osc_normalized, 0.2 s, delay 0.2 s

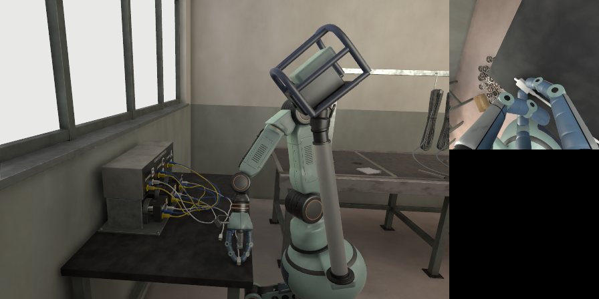R 237 214 19, -2 41 -91, 5 -91 -42, 20, tips 0 28 102, 13 4 148, -11 3 148. Base. Camera 253 1047 599, 5 -97 -24, -100 -6 3

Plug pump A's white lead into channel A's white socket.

[0.000, 0.000, 0.000, 0.000, 0.000, 0.000, 0.95, 0.000, 0.000, 0.000, 0.004, 0.008, 0.002, -0.001, 0.009, 0.000, 0.000, 0.000, 0.000]
